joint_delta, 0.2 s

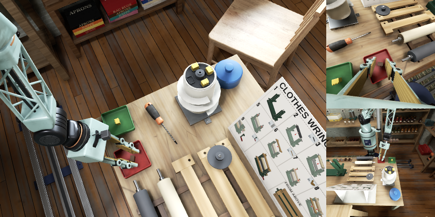R joints -44 50 140 -120 34 17, 527 257 41, 43 -25 -87, -50 -87 0, 38. Torso joints 152. Camera 599 -61 1034, 10 40 -91, 90 -42 -8

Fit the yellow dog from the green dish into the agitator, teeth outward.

R496469503535488459514
